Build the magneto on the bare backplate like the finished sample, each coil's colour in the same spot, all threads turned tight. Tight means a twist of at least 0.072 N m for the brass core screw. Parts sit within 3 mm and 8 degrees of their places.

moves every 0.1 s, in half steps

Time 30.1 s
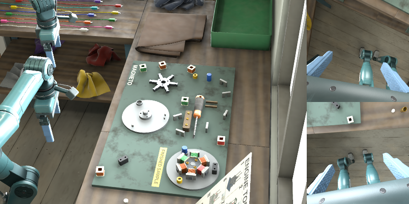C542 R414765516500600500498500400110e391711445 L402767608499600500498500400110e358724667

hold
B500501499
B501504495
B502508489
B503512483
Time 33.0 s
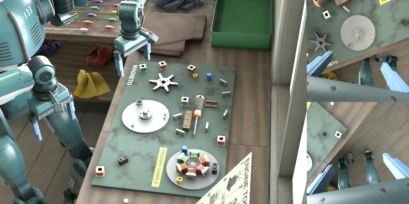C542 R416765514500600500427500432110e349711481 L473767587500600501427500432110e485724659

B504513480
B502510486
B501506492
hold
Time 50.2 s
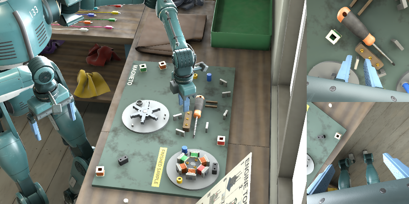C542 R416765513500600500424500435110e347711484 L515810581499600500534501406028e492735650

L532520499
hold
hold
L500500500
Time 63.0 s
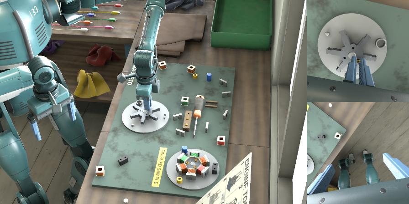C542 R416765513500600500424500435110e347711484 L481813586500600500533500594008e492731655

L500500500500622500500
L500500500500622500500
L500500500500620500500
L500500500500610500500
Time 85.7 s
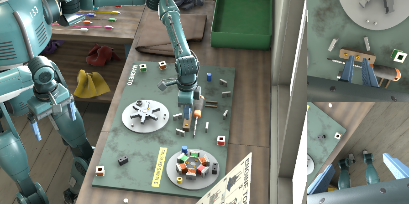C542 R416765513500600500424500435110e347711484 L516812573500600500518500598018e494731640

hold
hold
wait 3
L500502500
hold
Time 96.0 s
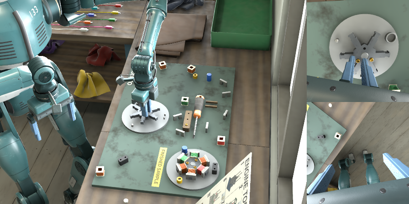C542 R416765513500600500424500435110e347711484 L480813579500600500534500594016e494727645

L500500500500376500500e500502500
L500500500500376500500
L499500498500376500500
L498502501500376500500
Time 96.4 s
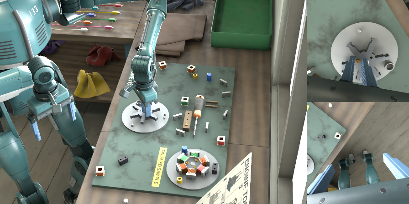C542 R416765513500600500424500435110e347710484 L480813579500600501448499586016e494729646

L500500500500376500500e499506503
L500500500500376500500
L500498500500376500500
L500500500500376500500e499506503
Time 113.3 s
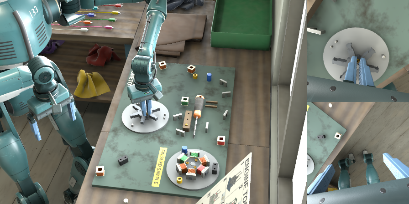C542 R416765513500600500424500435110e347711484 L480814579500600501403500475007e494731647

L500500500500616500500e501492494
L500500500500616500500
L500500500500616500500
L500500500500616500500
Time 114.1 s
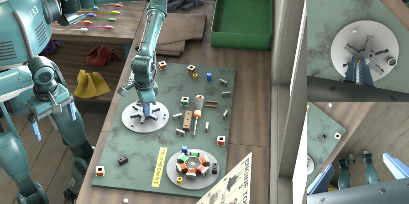C542 R416765513500600500424500435110e347711484 L480814579500600501484499599007e494729646

L500500500500614500500e501490494
L500500500500616500500
L500500500500616500500
L500500500500616500500
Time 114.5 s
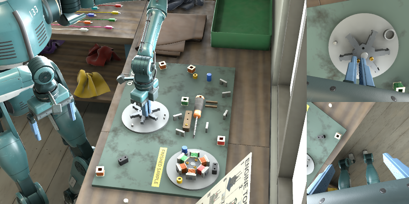C542 R416765513500600500424500435110e347710484 L480814579500600501562500579007e494727645

L500500500500616500500e502490499
L500500500500614500500
L500500500500602500500
L500500500500586500500
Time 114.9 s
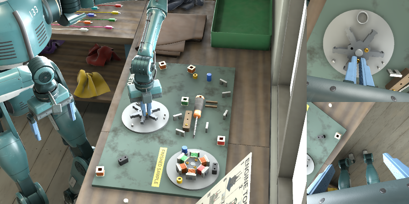C542 R416765513500600500424500435110e347711484 L480814579500600500599500514007e494726644

L500500500500552500500
L500500500500520500500
hold
hold
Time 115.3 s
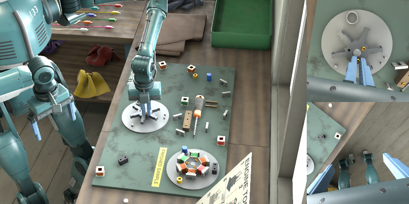C542 R416765513500600500424500435110e347710484 L480814579500600500600500498007e494726644

L500500500500500500510
L500500500500500500509
hold
hold
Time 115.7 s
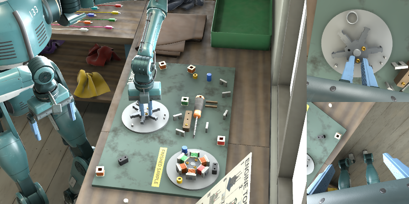C542 R416765513500600500424500435110e347711484 L480814579500600500600500498016e494726644

L500500500500494500500
L500500500500466500500
L500500500500434500500e501496502
L500500500500406500500
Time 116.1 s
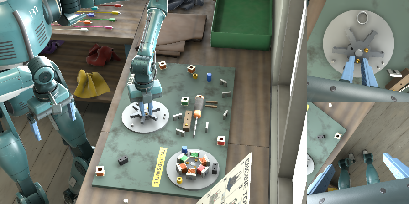C542 R416765513500600500424500435110e347711484 L480814579500600500596500530016e494726644

L500498500500392500500
L500500500500386500500
L500500500500386500500e499506503
L500500500500384500500
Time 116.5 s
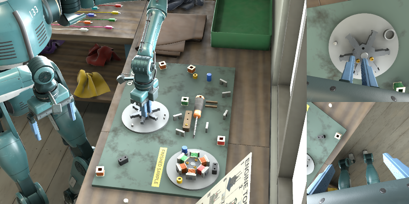C542 R416765513500600500424500435110e347711484 L480814579500600500544500590016e494727645

L500500500500384500500
L501500502500384500500e499504503
L500500500500384500500
L500500500500384500500
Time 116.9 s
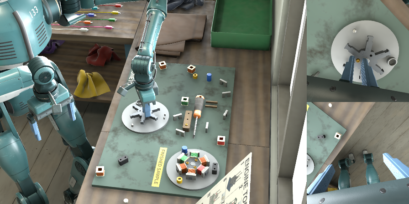C542 R416765513500600500424500435110e347711484 L480814579500600500463500593016e494728646

L500500500500384500500e499506498
L500500500500384500500
L499500498500384500500
L500500500500386500500e499506503
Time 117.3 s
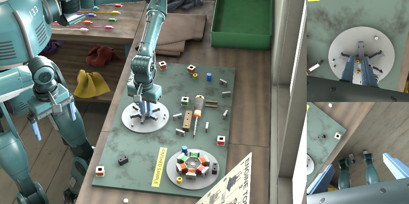C542 R416765513500600500424500435110e347711484 L480814579500600501407500536016e494730646

L500500500500386500500
L500500500500384500500
L500500500500384500500e499504503
L500500500500384500500
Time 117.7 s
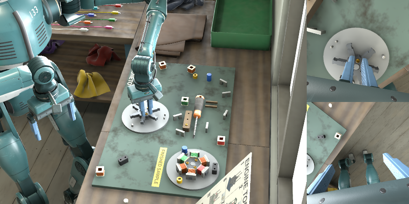C542 R416765513500600500424500435110e347711484 L480814579500600501411500455016e494731647

L500500500500384500500
L500500500500384500500e499504503
L500500500500386500500
L500500500500386500500
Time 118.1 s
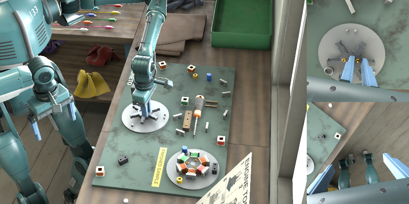C542 R416765513500600500424500435110e347711484 L480814579500600501472501404016e493732647

L500500500500384500500e499504503
L500500500500384500500
L500500500500386500500
L500500500500398500500
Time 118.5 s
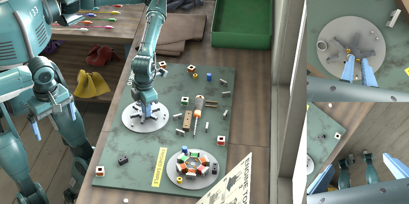C542 R416765513500600500424500435110e347711484 L480814579499600501551501414016e493734648

L500500500500414500484e499502503
L500500500500448500500
L500500500500480500500
hold
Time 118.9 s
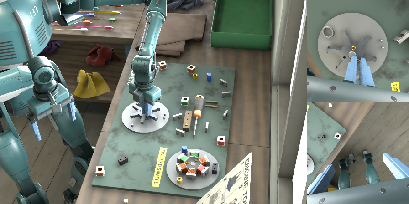C542 R416765513500600500424500435110e347711484 L480814579499600501576501435008e493734648

L500500500500506500500
L500500500500534500500
L500500500500566500500
L500500500500594500500e502492499
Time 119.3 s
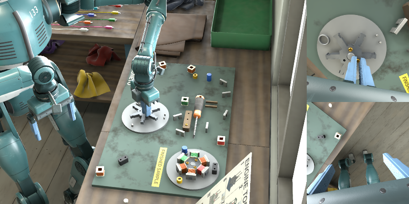C542 R416765513500600500424500435110e347711484 L480814579499600501551501414008e493734648

L500500500500608500500
L500500500500614500500
L500500500500614500500
L500500500500616500500e502490496
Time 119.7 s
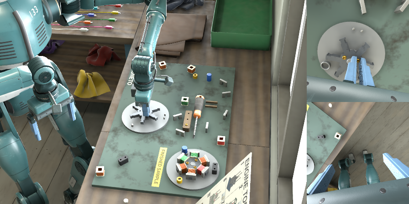C542 R416765513500600500424500435110e347710484 L480814579500600501473501404008e493733648

L500500500500616500500
L500500500500616500500
L500500500500616500500
L500500500500616500500e501492494
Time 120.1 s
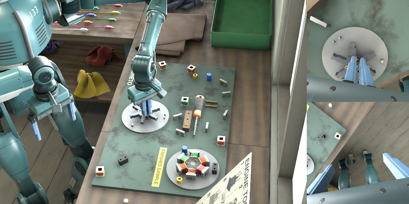C542 R416765513500600500424500435110e347711484 L480814579500600501410500456008e493732647

L500500500500616500500
L500500500500616500500
L500500500500616500500
L500500500500614500500e501490494
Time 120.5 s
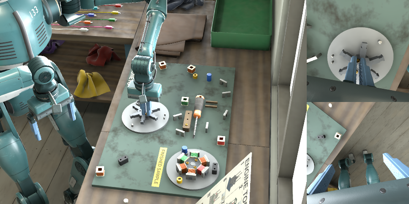C542 R416765513500600500424500435110e347711484 L480814579500600501407500536008e494730647

L500500500500614500500
L500500500500616500500
L500500500500616500500
L500500500500616500500e501492494
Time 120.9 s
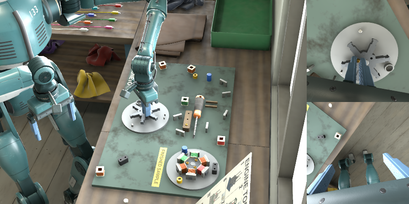C542 R416765513500600500424500435110e347710484 L480814579500600501463499593008e494729646

L500500500500616500500
L500500500500616500500
L500500500500614500500
L500500500500616500500e502490499
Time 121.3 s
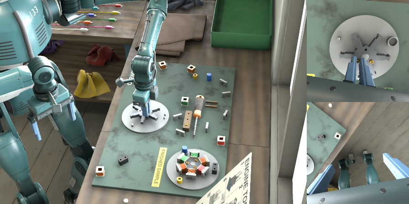C542 R416765513500600500424500435110e347711484 L480814579500600501544500590008e494728645

L500500500500616500500
L500500500500616500500
L500500500500614500500
L502500499498604501500e501492497
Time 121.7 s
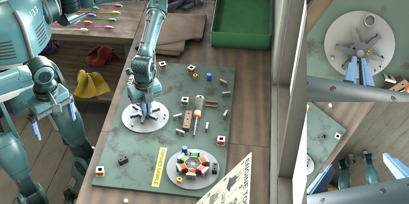C542 R416765514500600500424500435110e347711484 L480814579500600501596500529007e494727645

L501500497498586501500
L501500497500552500500
hold
L500500500
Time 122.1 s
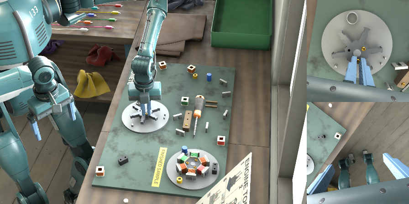C542 R416765513500600500424500435110e347711484 L480814579499600501600501498008e494725644

hold
L500500500499500498510
L500500500500500500508
hold
hold
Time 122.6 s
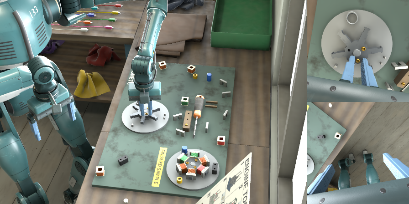C542 R416765513500600500424500435110e347711484 L480814579499600501600501498016e494725644

L500498500500498500500
L502490499500490500500
L508482498500478500500
L517480494499458498500
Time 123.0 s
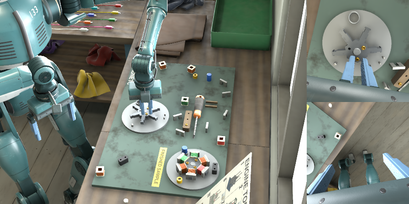C542 R416765513500600500424500435110e347711484 L480812579499600501600501506016e494725645

L527484490499440498503
L535488488500428500500e502494499
L538492486498422501500e500494493
L542492484500420500500e501496490
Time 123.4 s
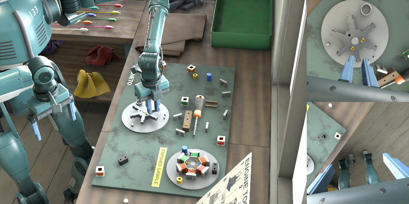C542 R416765513500600500424500435110e347711484 L487809576500600500586500552019e494724645

L542494484500420500500e503500489
L543496485500422500500e502500487
L544498484499422498500
L543498483499420498500
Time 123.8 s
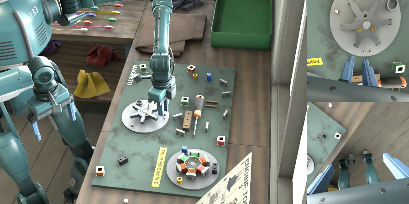C542 R416765513500600500424500435110e347711484 L496808573500600500544500590019e495724642

L543502483500420500500
L543502485500420500500
L543502485500420500500e502500480
L543504485499420498500e502498473
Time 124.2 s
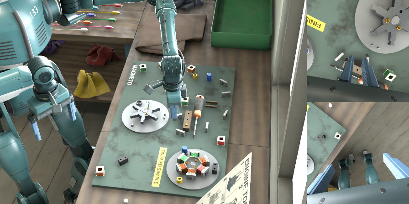C542 R416765513500600500424500435110e347711484 L505808570500600500487500599019e495725638

L542508484499422498500
L537512487500426500500
L531512490500432500500
L524512493500444500500
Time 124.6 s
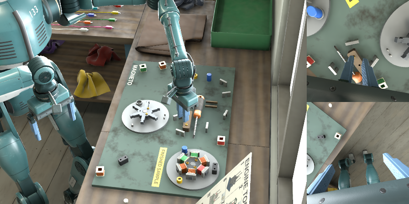C542 R416765513500600500424500435110e347710484 L513810567500600500438500578019e495727633

L513512494499460498500
L505510497500478500500
L502504499
hold
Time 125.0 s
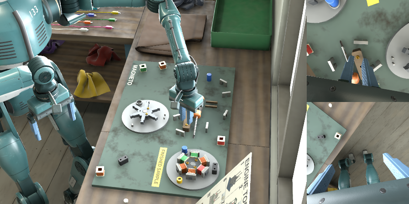C542 R416765513500600500424500435110e347710484 L515812566500600500424500565019e495728632

hold
L500510500
L500520500
L498522501
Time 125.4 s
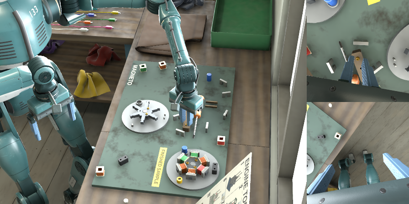C542 R416765513500600500424500435110e347710484 L515815566500600501424499565019e495729631

L498518501500500500481
L500510500
hold
hold
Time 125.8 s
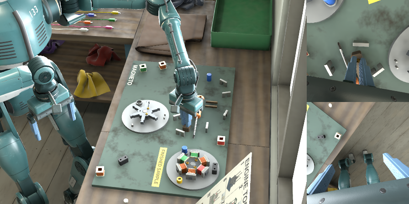C542 R416765513500600500424500435110e347710484 L514817566500600500424500565008e495730631

L501498502
L501480502e501482502
L498460501500496500500e502478511
L487450506500474500500e502472522
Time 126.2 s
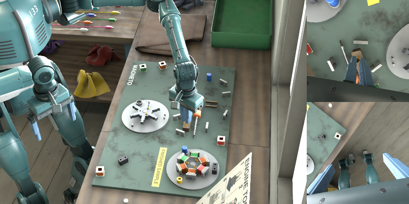C542 R416765513500600500424500435110e347710484 L514811566500600500422500563008e495727632

L474456511500450500500
L458464516498432501500
L447478521498422501500
L443486526498418501500
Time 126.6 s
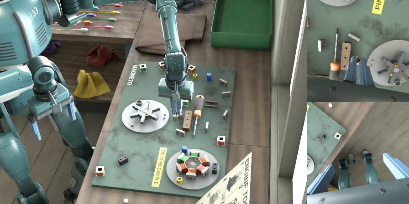C542 R416765513500600500424500435110e347711484 L505805570500600500402500518008e495724639

L443490526501418502500e497490533
L440492525501418502500e497492525
L439496526500418500500e496498528
L439500526498418501500e494500529
